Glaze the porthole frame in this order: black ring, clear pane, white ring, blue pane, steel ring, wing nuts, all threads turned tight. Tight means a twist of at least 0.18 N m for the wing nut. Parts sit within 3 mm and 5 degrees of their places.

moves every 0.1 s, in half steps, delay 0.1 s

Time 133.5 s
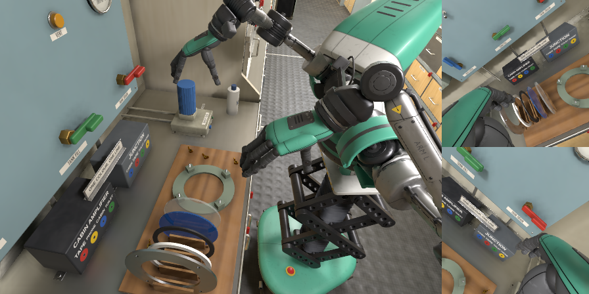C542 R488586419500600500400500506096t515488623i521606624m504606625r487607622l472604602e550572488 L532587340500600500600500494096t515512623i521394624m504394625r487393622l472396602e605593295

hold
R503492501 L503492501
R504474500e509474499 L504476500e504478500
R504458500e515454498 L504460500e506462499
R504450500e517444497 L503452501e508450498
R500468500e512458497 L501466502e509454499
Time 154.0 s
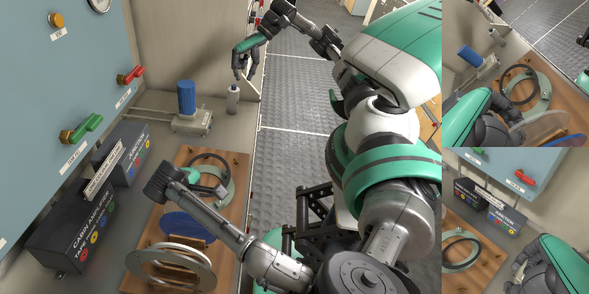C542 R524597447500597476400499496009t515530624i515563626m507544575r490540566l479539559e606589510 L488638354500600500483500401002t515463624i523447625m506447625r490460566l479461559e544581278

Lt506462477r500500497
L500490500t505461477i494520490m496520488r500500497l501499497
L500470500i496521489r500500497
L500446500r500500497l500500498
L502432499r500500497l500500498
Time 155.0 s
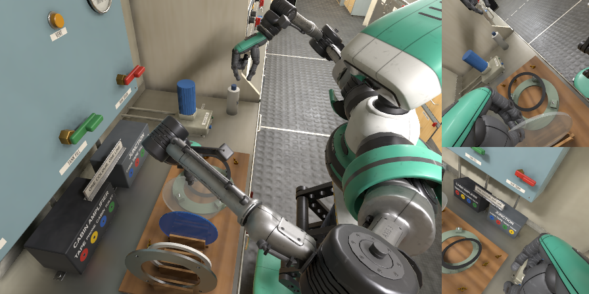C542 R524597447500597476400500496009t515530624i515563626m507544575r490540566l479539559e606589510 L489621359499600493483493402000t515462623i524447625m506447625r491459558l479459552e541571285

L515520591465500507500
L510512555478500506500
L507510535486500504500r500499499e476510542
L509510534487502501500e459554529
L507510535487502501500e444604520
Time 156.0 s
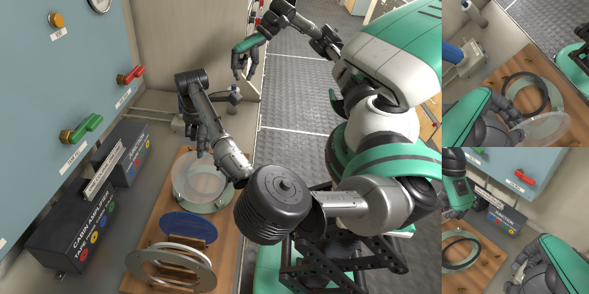C542 R523597447500597476400500496009t515530624i515563626m507544575r490540566l479539559e607589510 L493624386493589456485455412000t515462623i524447625m506447625r490458556l478458551e524579311

hold
hold
hold
L503508505
L505510504
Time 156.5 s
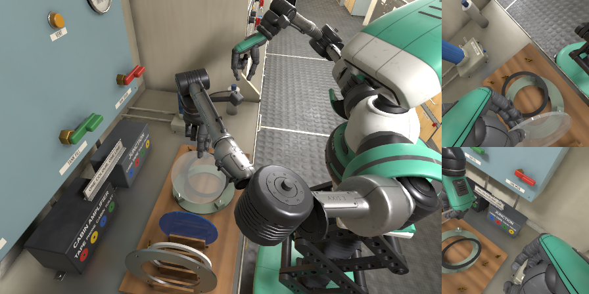C542 R524597447500597476400500496009t515530624i515563626m507544575r490540566l479539559e607588510 L493624386492589456485455412000t515462623i524447625m506447625r490458556l478458551e524579311

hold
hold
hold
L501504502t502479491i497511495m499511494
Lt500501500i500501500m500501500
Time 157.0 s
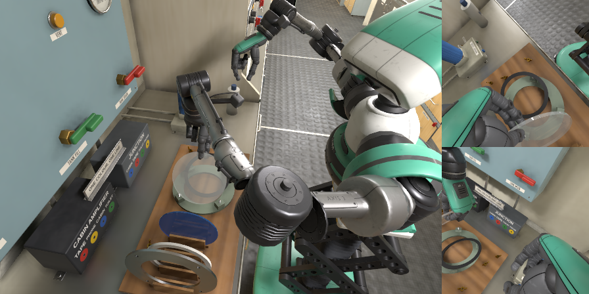C542 R524597447500597476400500496009t515530624i515563626m507544575r490540566l479539559e607588510 L493626386492589456485455412000t515462623i524447625m506447625r490458556l478458551e524579311

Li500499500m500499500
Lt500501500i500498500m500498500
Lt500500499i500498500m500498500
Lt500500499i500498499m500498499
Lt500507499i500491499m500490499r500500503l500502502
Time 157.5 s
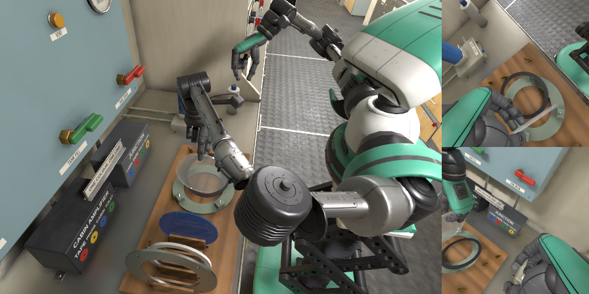C542 R524597447500597476400500496009t515530624i515563626m507544575r490540566l479539559e607588510 L493627386492589456485455412007t515466624i524444625m506444626r490458556l478458551e524580311

Lt500513500i500485500m500485500r500501504l501503503
Lt500516501i500482501m500483501r500502507l501502505
Lt500512501i500487501m500487501
Lm500493500r500500504l500500503
Lr500500502
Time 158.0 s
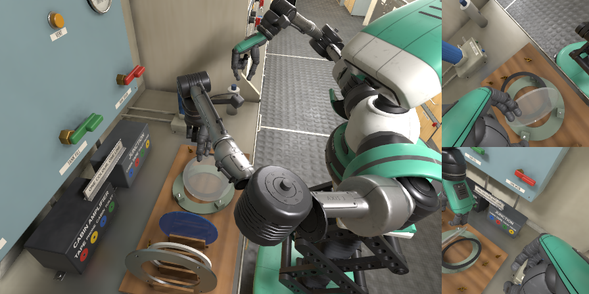C542 R524597447500597476400500496009t515530624i515563626m507544575r490540566l479539559e607588510 L493626386492589456485455412041t515481624i524425625m506425626r490460563l479461556e524579311

Lr500500502l500500502
Lr500500502
L498498497500498500500l500500502
L494492487499496503500
L489484474496494505500e511478487
L484474458494490506500e516466481
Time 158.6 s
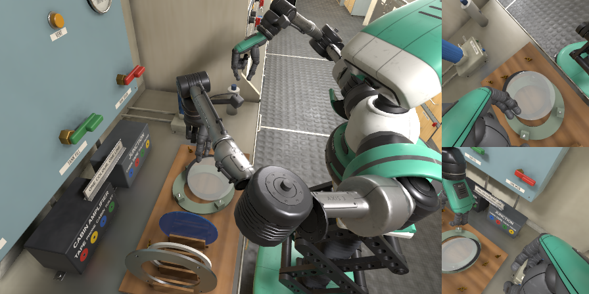C542 R524597447500597476400500496009t515530624i515563626m507544575r490540566l479539559e607588510 L493626386492589455486455412046t515484624i524423626m506423625r490459566l478461559e524579311

L478464443491484508500e522460475
L475456428490480511500e530454465
L474448415491478512500e538450458
L477442404493474511500e547450450
L481436395495470510500e553452449
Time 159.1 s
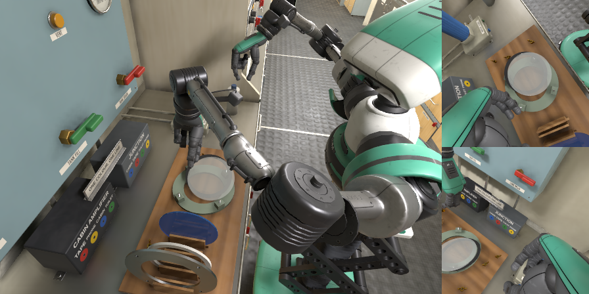C542 R524597447500597476400499496009t515530624i515563626m507544575r490540566l479539559e606589510 L487617370492585448502448414046t515484624i524423626m506423625r490459566l478461560e531569303

L487432386495466510500e561454447
L497432383498466508500e566462444
L506434382502466508500e570470441
L513438387506466506500e573478442
L521446392509466504500e572488445
